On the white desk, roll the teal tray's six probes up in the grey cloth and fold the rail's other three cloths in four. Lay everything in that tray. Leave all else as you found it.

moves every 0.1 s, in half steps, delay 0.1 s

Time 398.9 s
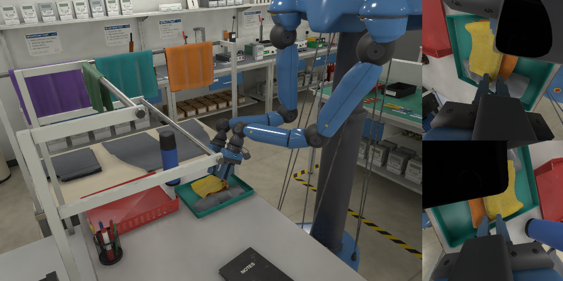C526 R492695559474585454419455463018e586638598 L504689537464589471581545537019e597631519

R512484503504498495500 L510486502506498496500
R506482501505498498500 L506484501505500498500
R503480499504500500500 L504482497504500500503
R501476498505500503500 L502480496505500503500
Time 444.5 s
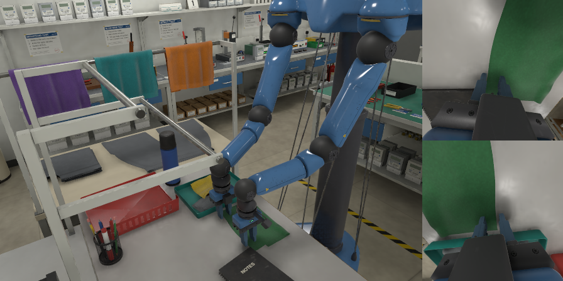C526 R504706497505600503414505449029e546624557 L525706459506600503586494551028e593629488

R504504502 L502504501
R504504502501500498492 L504502502500500500494
R505504503
R505504504501500498490 L503500504500500500496
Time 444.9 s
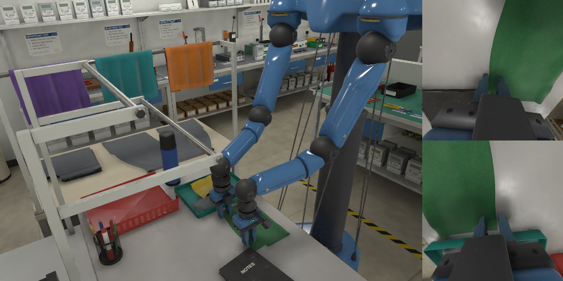C526 R504706497505600503414505449022e547624557 L525706459505600503586494551022e593629488

R506504505 L503502504
R505504504500500500496 L504502502500500500497
R505504503 L504502502
R504504502500500500495 L504502502500500500495
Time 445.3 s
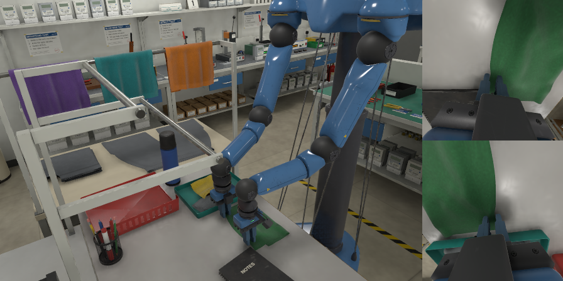C526 R505706497505600503414506449016e547625558 L525706460505600503586494551016e594630488

R503504504
R503504504500500500497 L504504502500500500497
L504502502
R505506504502500501496 L504502502500500500497
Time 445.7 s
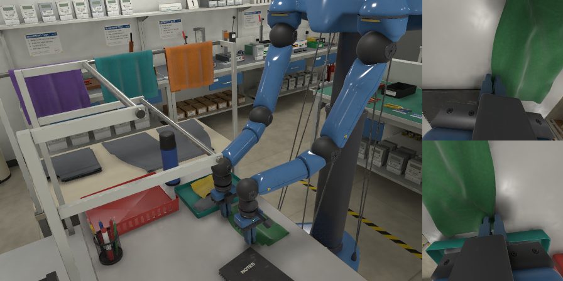C526 R505706497505600502414505449011e548625558 L526706460505600503586494551009e595630489

R505506504502500501504 L504502502
R505506504501500498490
R505506504 L504504502
hold
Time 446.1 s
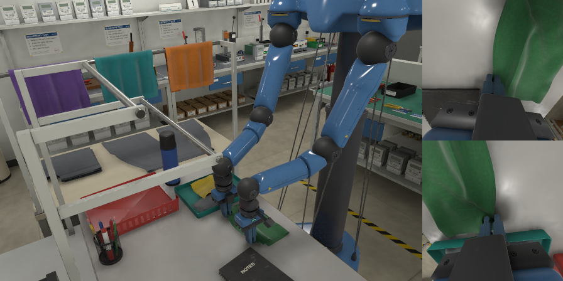C526 R506706498505600503414506449009e548626558 L526706460505600503586495551006e596631489

L502504501501500498490
hold
hold
R501506503
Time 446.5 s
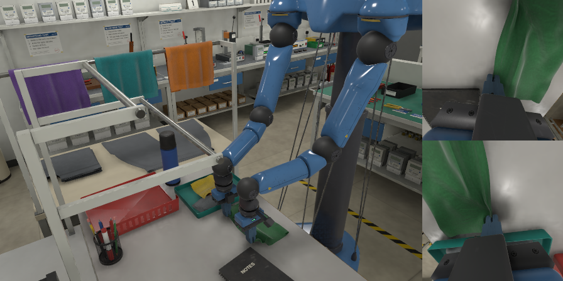C526 R506706498505600503414506448003e548626559 L527706461505600503586494551004e595631489

hold
hold
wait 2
R504498502 L505498498499500502500
R505488503501500503500 L507488499
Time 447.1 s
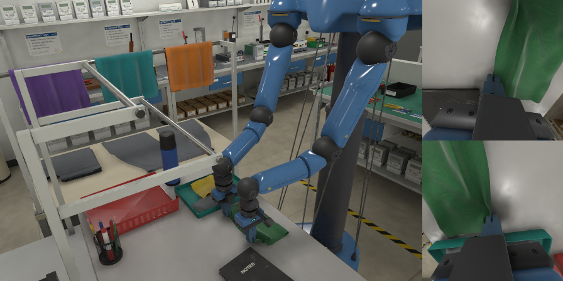C526 R506706498505600502414506449003e548626559 L527706461505600503586494551004e595631489

R505482503 L509484500499498502500
R507478503499500502500 L509480500
R506478505499500502500 L511478501497500501500
R506478505 L510478502497500501500
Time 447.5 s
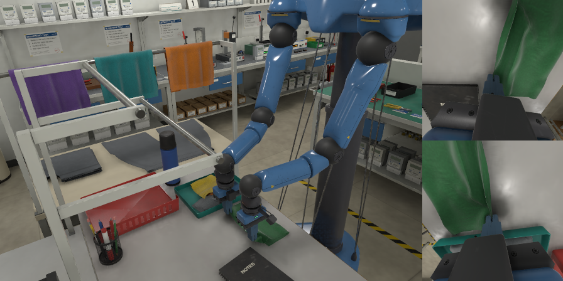C526 R508702498504600502414504449003e551628561 L528702461504600503585495552002e599632490

R506480505498500504500 L508478502498500504500
R508480506 L510478502497500505500
R510476507498500504500 L512476503496500505500
R511476510499500506500 L511474505496500503500
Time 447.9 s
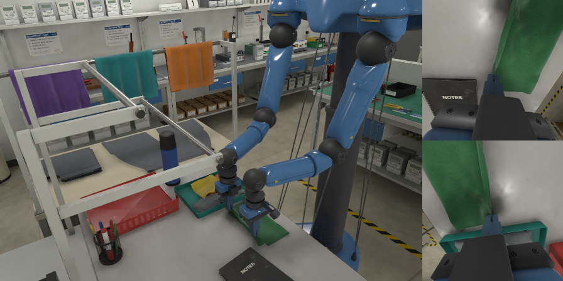C526 R509698499502600501414502449003e553630564 L530698462501600502586498552002e603634492

R511476510499500506500 L513474506496500503500
R511476510497500505500 L514476507496500505500
R513474510497500505500 L516476508496500505500
R515476511498500504500 L516476508496500505500
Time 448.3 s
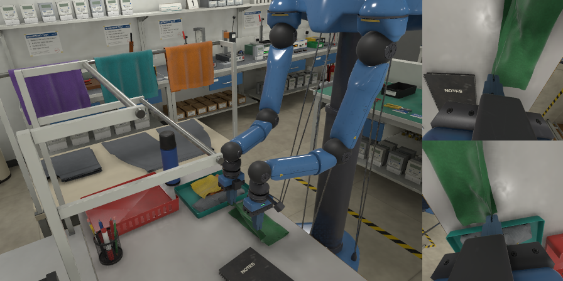C526 R512692500498600499414497449003e557632568 L533692463498600499586502552002e608635494

R515476511498500504500 L516476508
R515478511497500505500 L516476508498500504500
R515480511499500506500 L516478508496500505500
R515480511500500504500 L518480509496500505500
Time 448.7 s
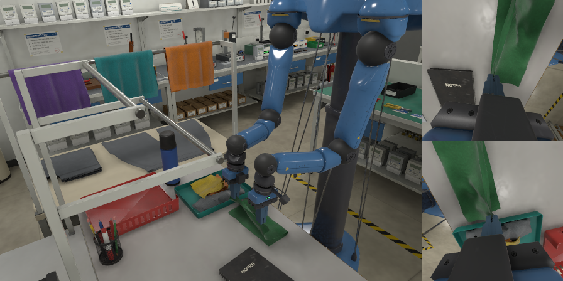C526 R515687502494600496414493449003e560634572 L536687465495600497586506552002e613637497

R516480512498500504500 L518480509496500505500
R518482513497500505500 L518482509496500505500
R518482513497500505500 L520482509496500505500
R518482513497500505500 L522482510
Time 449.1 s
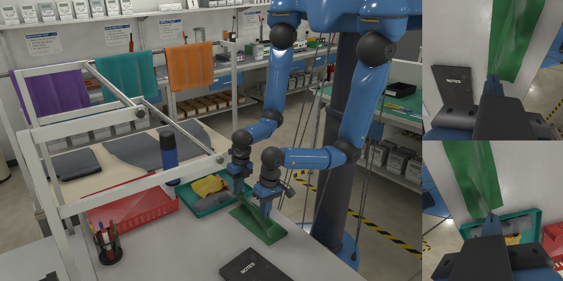C526 R519683505491599495415490449003e564636576 L540683467491599495585511551002e619638499

R520482514497500505500 L522480510496498503500
R522484515498500504500 L523482511496498505500
R522484515498500504500 L523484513497500505500
R522484515499500506500 L523486513497500505500
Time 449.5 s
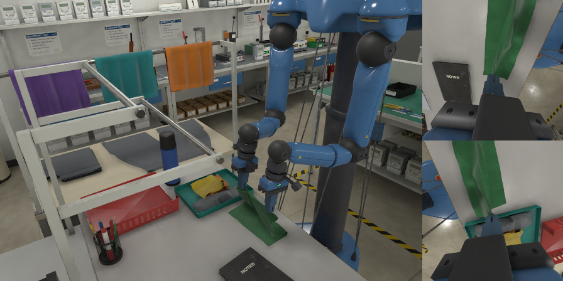C526 R523679507488599492415486449003e567637581 L545679470488599493584514552002e625638502

R520486514499500506500 L523486513496500505500
R522490515497500505500 L523488513496500505500
R520492514497500505500 L523492511496500505500
R520496514498500504500 L522494510
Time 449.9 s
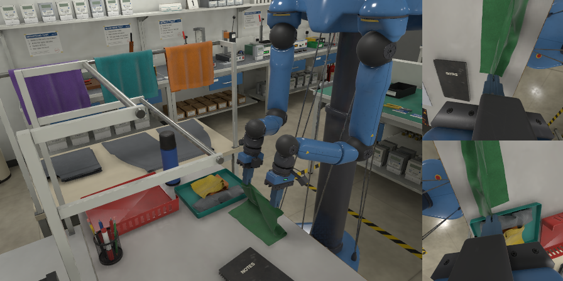C526 R528676510484598490416481449003e571638586 L549676473484598491584519551002e632639504

R518498513498500504500 L522496510496500503500
R520500514 L522500510
R520500514 L519500511
R518500513 L519500511499500502500
